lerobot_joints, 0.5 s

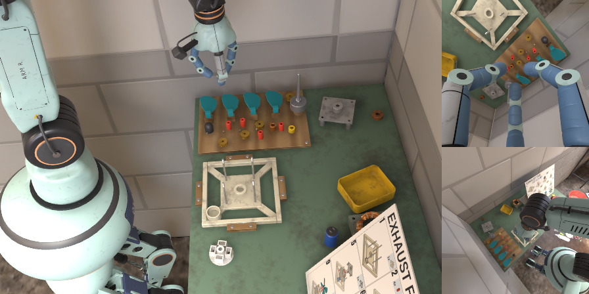R joints -6 -7 115 -1 65 -83, 344 36 301, 0 0 -100, 0 100 0, 26, tips 0 -21 147, 18 11 146, -18 10 147. Torso joints 274. Base. Camera 216 -779 1035, 8 64 -77, 96 -25 -10
{"j1.pos": -6.3, "j2.pos": -7.2, "j3.pos": 114.6, "j4.pos": -0.9, "j5.pos": 64.7, "j6.pos": -83.4, "grip.pos": 19, "thumb_x.pos": 0.0, "thumb_y.pos": -21.3, "thumb_z.pos": 146.6, "index_x.pos": 18.3, "index_y.pos": 10.6, "index_z.pos": 146.3, "middle_x.pos": -18.3, "middle_y.pos": 10.4, "middle_z.pos": 147.0, "t1.pos": 274.4, "forward.pos": 0.0, "left.pos": 0.0, "turn_left.pos": 0.0}

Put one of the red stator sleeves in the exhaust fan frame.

{"j1.pos": -7.9, "j2.pos": 3.2, "j3.pos": 115.9, "j4.pos": -1.4, "j5.pos": 53.1, "j6.pos": -73.1, "grip.pos": 17, "thumb_x.pos": 0.0, "thumb_y.pos": -20.1, "thumb_z.pos": 146.6, "index_x.pos": 18.3, "index_y.pos": 10.5, "index_z.pos": 147.3, "middle_x.pos": -17.7, "middle_y.pos": 9.9, "middle_z.pos": 146.9, "t1.pos": 274.4, "forward.pos": 0.2, "left.pos": 0.1, "turn_left.pos": 0.0}
